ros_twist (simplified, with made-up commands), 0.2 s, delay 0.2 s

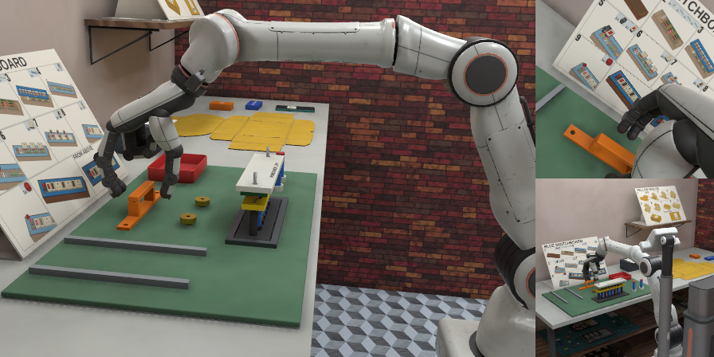R 755 19 55, 0 0 -100, 100 1 0, 65, tips 21 23 176, 33 109 177, 10 110 178, -14 57 91, -31 56 81. Base. Camera 439 895 368, 10 -95 -30, -99 -12 4

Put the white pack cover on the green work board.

twist: {linear: {x: -0.002, y: 0.001, z: 0.070}, angular: {x: 0.00, y: 0.00, z: 0.00}}
gripper: {position: 0.066}
thumb: {thumb_x: 0.000, thumb_y: 0.000, thumb_z: 0.000}
index: {index_x: 0.000, index_y: 0.000, index_z: 0.000}
middle: {middle_x: 0.000, middle_y: 0.000, middle_z: 0.000}
ring: {ring_x: 0.000, ring_y: -0.003, ring_z: 0.005}
little: {little_x: 0.000, little_y: -0.001, little_z: 0.005}
cmd_vel: {linear: {x: 0.000, y: 0.000}, angular: {z: 0.00}}
